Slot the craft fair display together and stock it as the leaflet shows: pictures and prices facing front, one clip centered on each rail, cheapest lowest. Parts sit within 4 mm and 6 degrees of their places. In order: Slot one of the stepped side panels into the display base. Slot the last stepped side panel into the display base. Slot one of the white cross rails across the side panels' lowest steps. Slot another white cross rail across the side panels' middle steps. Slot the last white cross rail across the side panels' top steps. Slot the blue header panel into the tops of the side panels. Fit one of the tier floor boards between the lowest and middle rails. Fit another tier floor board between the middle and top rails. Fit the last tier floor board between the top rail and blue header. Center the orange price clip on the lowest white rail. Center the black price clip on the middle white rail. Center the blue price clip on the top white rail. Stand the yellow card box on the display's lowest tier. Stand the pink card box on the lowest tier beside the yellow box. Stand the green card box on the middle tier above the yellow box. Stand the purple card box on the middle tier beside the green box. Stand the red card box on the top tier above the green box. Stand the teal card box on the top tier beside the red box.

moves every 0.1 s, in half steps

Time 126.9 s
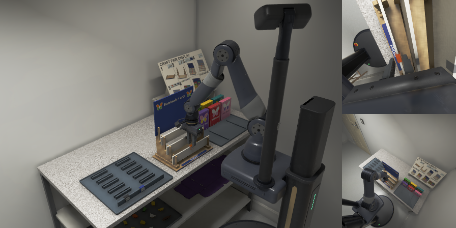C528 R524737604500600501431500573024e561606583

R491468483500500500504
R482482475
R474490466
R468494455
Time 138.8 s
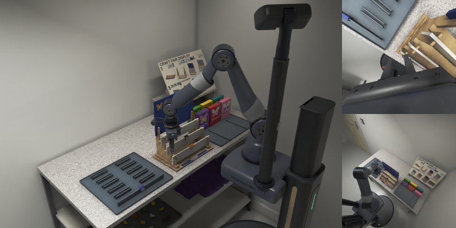C528 R496727575500600501492499600033e554607566

R455524434497538500500
R453526435499536501500
R453526435500536500500
R453528435500538500500
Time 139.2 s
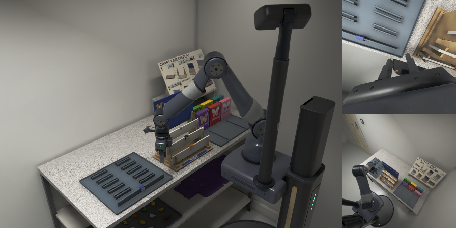C528 R485733561500600500521499598038e544613560

R452530437499538501500
R454530438499538501500
R452530437499538501500
R454530438499536501500
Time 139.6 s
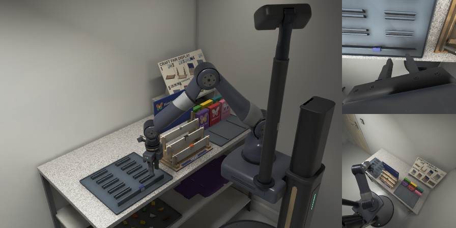C528 R476739549500600500545500589038e535622552

R457528444500534500500
R463526452500530500500
R472522463499522501500
R482518475499518501500
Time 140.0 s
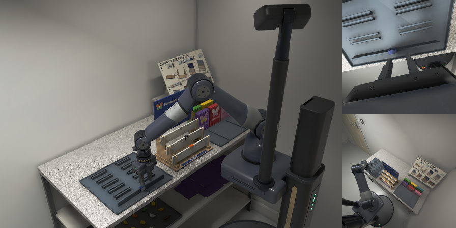C528 R466746536500600500566500575038e529631546

R489518485500514503500
R494516492501510501500
R498508496500504500500
hold
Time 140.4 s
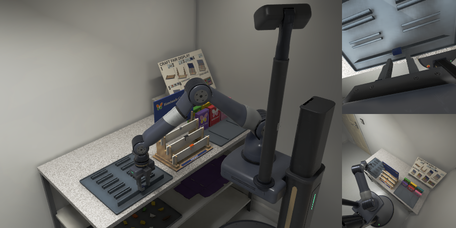C528 R464749534500600501572500569038e527635545

hold
hold
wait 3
R501516501
R501532501
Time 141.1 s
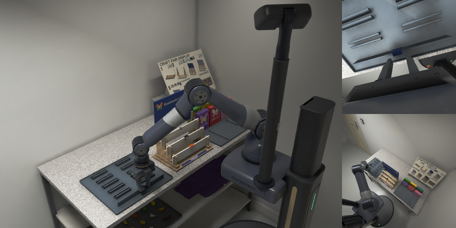C528 R464752534500600500572500570038e526635545

R501534501
R501526501
R500516503
R499506504
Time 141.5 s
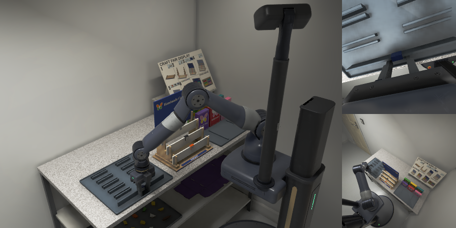C528 R464757534500600500572500570038e524639544

R499502504
hold
hold
R503498500500502500494
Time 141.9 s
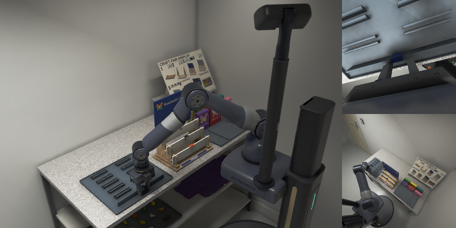C528 R463757534500600500572500569038e524640545

hold
R501498501501500501494
R500498500501500501494
R501498499500500500494
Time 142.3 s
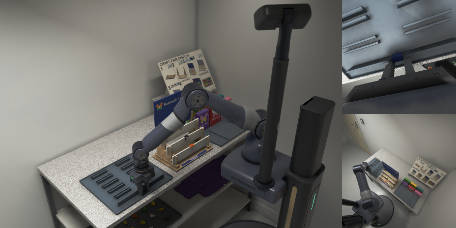C528 R463757534499600501572500569026e524640544

R503498500500500500494
hold
hold
R501496501
R501480501
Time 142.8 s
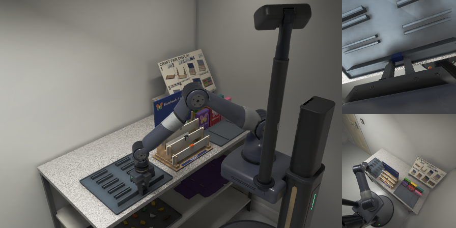C528 R463757534500600501572500569026e524639544

R501462501
R504456504
R509458511503500503500
R515460525
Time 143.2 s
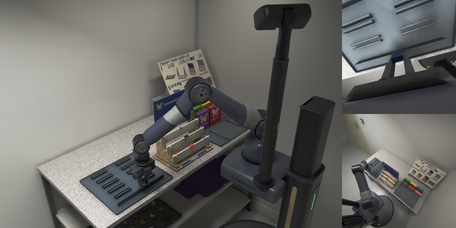C528 R464748536498600502572500569026e527634545

R524464539503500503500
R535464554504500504500
R545462566504500504500
R550460576504500504500
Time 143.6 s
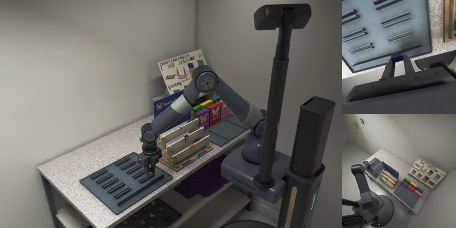C528 R472740549495600505572500569026e534623551

R551460577504500504500
R553462578
R554462583504500501500
R553462581506500503500
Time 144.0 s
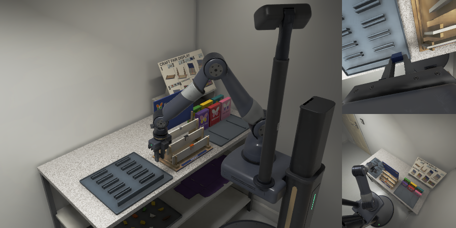C528 R482733564493600507572500569026e545613559

R553462581504500504500
R554462583504500504500
R554464583506500503500
R553466581506500503500
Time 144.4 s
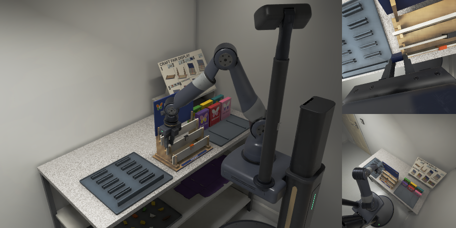C528 R495724584490599510572500569026e557605566

R552470583504502504500
R553472584504502504500
R553474584506500503500
R547478582506500503500
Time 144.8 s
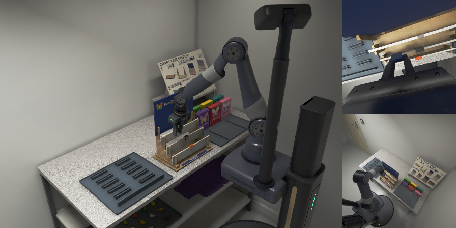C528 R506718602487598514572500569026e568600572

R540484575504500504500
R529494560503500503500
R520500543504500501500
R513508531506500503500
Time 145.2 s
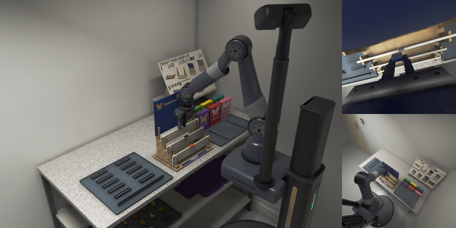C528 R511717613485598516572500569026e572599576

R511514521504500504500
R506510511
R503504506
hold
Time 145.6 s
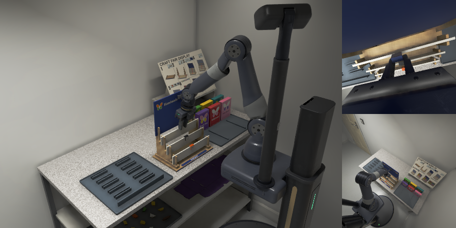C528 R513719616483597517572500569026e572600577

hold
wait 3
R503506500
R503512500500502500500
R501510501
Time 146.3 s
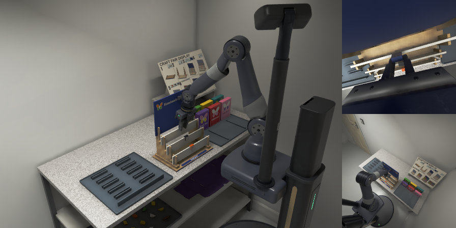C528 R513721617484597518573500568026e571600578

R500504503
R499500504
R500500503
R501502501496500496500
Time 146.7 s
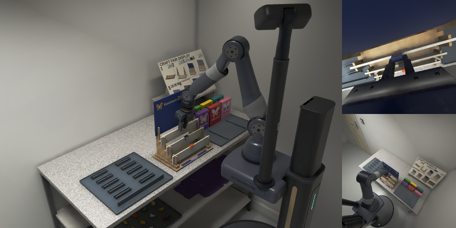C528 R512721617484597517573500569026e570601578

R501502501491500492500
R501502501484500485500
R501504499478500480500
R501512499479500481500
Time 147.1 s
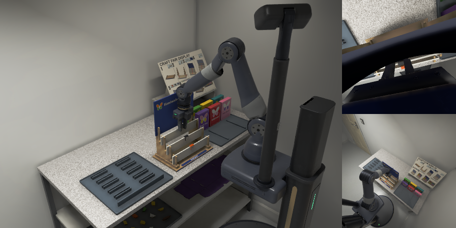C528 R512722617496600504573500568026e566603582

R501518499487500488500
R503514500494500495500
R503508500
hold
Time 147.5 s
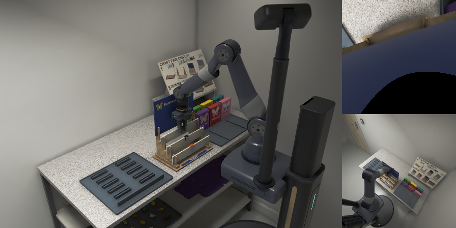C528 R512725617500600500573500568026e562606585

hold
R501500499500500500510
hold
hold
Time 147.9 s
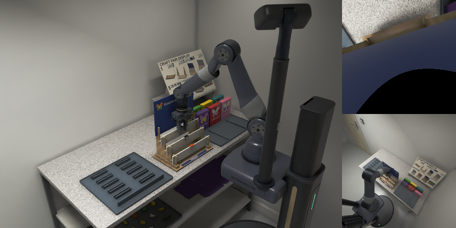C528 R512725617500600500573500568036e562606585

hold
R501494501
R501476501
R503458503
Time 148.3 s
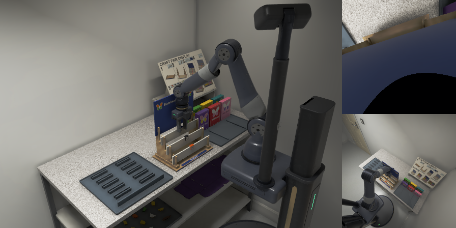C528 R512723617500600500573500568036e563605584

R506454503500496500500
R511460502500492500510
R519468506500488500500
R527478512500486500500
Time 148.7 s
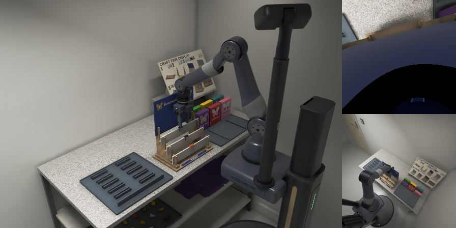C528 R515714618500600500568500573046e569602581

R536486514500484500500
R545486519500480500500
R557484533500474500500
R567484545500468500500
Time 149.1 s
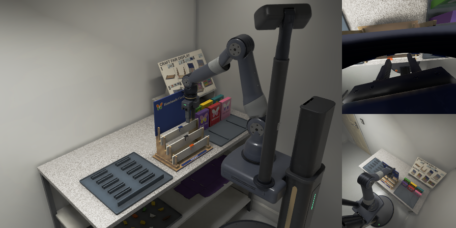C528 R526711624500600500554500584046e575600581

R570486554500464500500
R569488558500462500500
R563490561501462499500
R557492566501462499500
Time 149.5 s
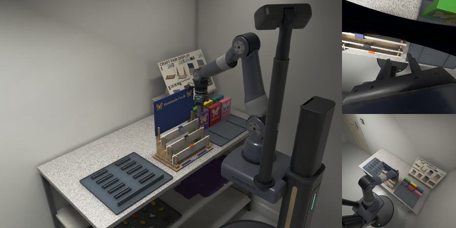C528 R540709637500600500528500596046e581598584

R547496570500462500500
R537500578500462500500
R529502581501462499500
R523504584501462499500
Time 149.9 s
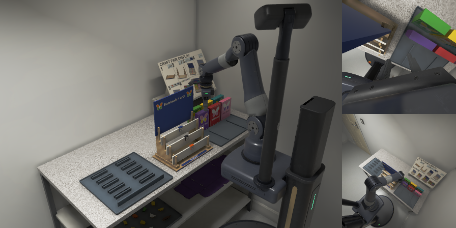C528 R548709654500600500500500600046e582601593

R518508587503464500500
R516510588501462501500
R514512586500462500500
R514516589501462499500
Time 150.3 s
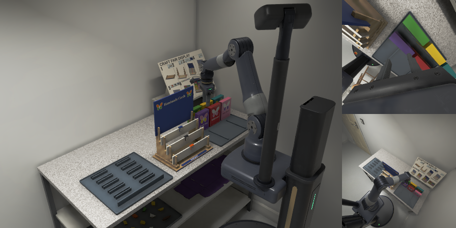C528 R551711674500600500471500596046e581608606

R514518589503464500500
R514518589501464501500
R514520586500464500500
R513524583501464499500
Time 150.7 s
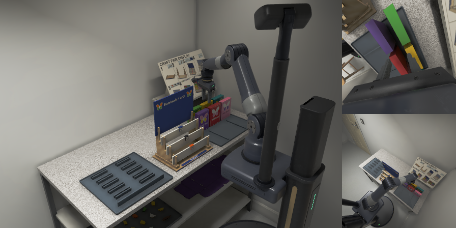C528 R554716694500600500446501584046e579619620

R510522572503468500500
R509520558501476501500
R506520538501484501500
R504522522501488501500
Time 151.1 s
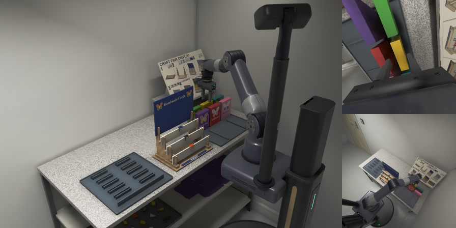C528 R555721705500600500432500574046e579630629

R503514511
R503506503500498500500
R501500499
hold
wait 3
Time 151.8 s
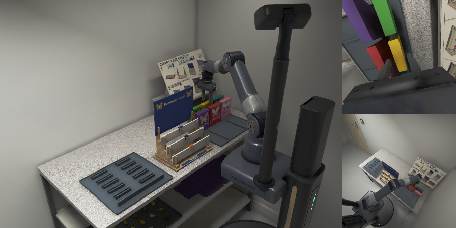C528 R556723706500600500431500572046e579632631

R500498497
hold
R501498496
hold
hold
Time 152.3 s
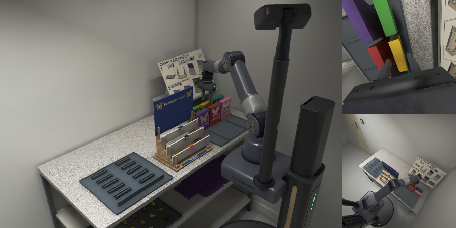C528 R556723706500600500431500572046e579632631

R500516497
R500532497501500499500
R501538499
R501534499
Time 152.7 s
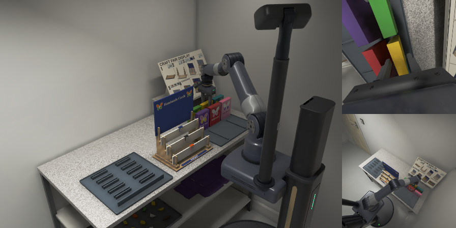C528 R555729706501600500431500572046e578634632

R501520499
hold
hold
R501496499501500501460
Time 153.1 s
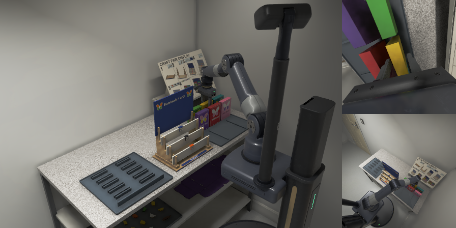C528 R555731706501600500431500572046e578635633

R501498499501500501460
R501498499500500500460
R501498499500500500467
R501498499500500500500
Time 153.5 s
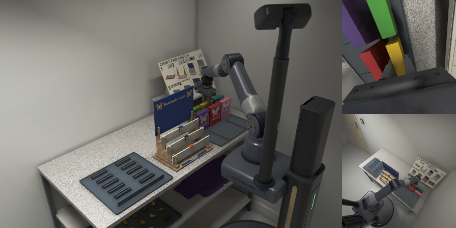C528 R556731706500600501431500572027e578635633

hold
R501494499
R503476497
R503452497
R505424494
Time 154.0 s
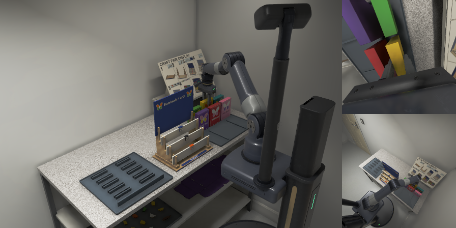C528 R556724705500600501431500572027e579633631

R507402493
R509392490
R509392487
R511390485
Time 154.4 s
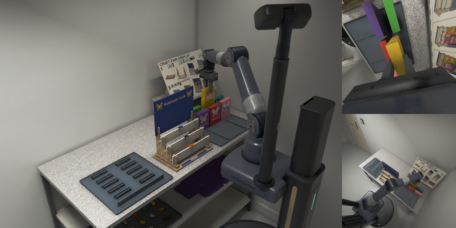C528 R557704704500600501431500572027e581624625

R512392481
R510406471
R504422457
R493450434
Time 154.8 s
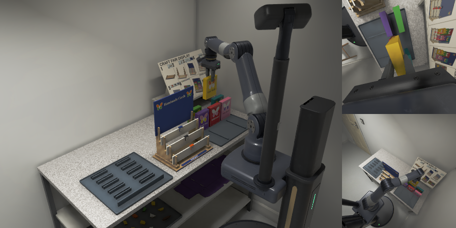C528 R559683696500600501431499572027e584615617

R484478414
R476498402
R472508398
R470514397
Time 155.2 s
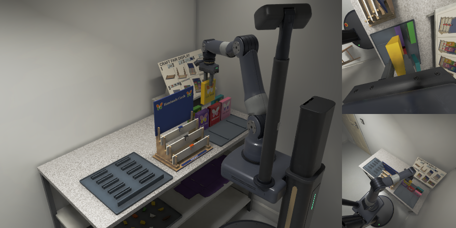C528 R553683675500600501431499572027e585604601

R467514397
R465512397
R463510398
R459508400
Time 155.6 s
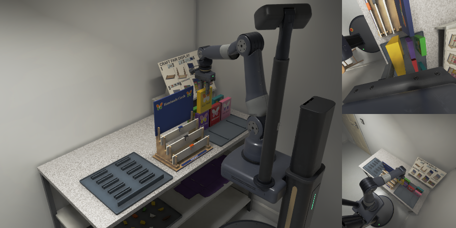C528 R545686652501600501431499572027e586598586

R455506399
R452506404
R449508407
R446510405
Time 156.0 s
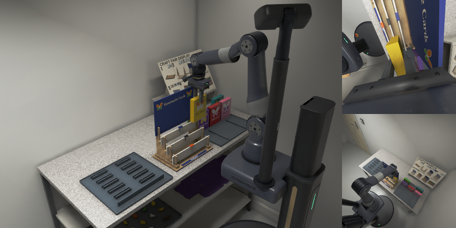C528 R534688631501600501431499572027e587595576

R445512406
R443514412
R441518413
R441522416
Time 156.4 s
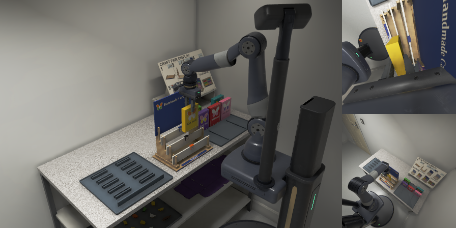C528 R521692611500600501431499572027e585595571

R444524419
R452522434
R462522449
R476522467
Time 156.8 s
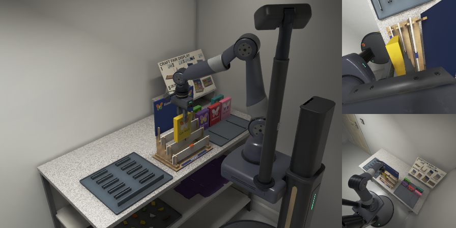C528 R511697598500600501431499572027e579596569

R485522481
R493514490
R498506496
hold
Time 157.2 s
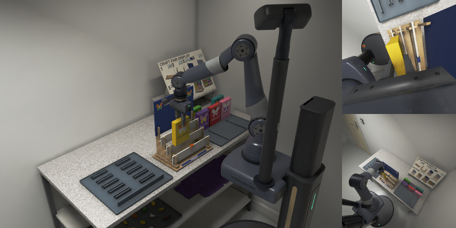C528 R510700596500600501431499572027e576597569

hold
hold
hold
R501498501
R502498504
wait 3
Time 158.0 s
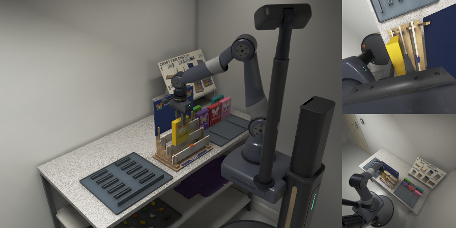C528 R510700596500600501431499572027e576597569

R501508501
R500518503
R497534503
R496548502
